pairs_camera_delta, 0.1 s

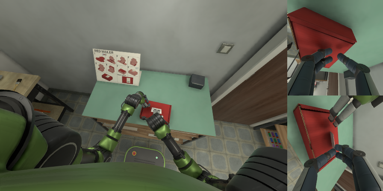R 89 126 819, 18 -33 93, 15 -92 -36, 0, tips 0 -6 145, 12 6 146, -12 7 146. L 31 60 918, 48 38 80, -9 -88 47, 11, tips 0 14 146, 12 -16 148, -12 -13 147. Base. Camera 935, 0 -49 -87

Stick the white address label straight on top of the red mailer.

R: position x=+5 y=-30 z=+2 rotation rx=+0.4 ry=+0.3 rz=+0.4 thumb thumb_x=+0 thumb_y=+13 thumb_z=-6 index index_x=+0 index_y=-12 index_z=-6 middle middle_x=+0 middle_y=-13 middle_z=-6 | L: position x=-5 y=-33 z=+5 rotation rx=+0.1 ry=+0.0 rz=+0.0 grip=-1 thumb thumb_x=+0 thumb_y=+0 thumb_z=+0 index index_x=+0 index_y=+2 index_z=-1 middle middle_x=+0 middle_y=+0 middle_z=+0 | base forward=+0 left=+0 turn_left=+0.0
